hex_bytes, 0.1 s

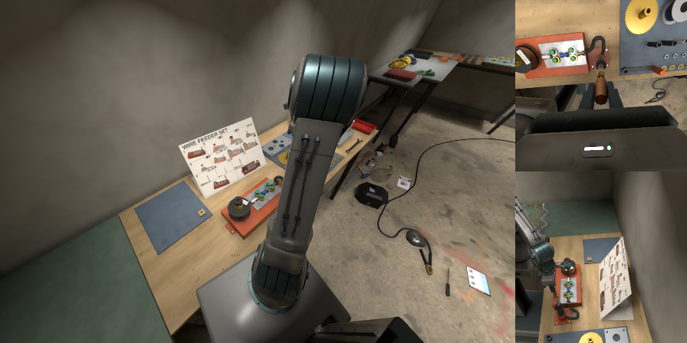R 172 465 586, 0 100 0, 73 0 68, 22. Base. Camera 765, 0 73 68, 100 0 0

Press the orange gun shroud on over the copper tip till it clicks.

801801820800800800EA3800800800
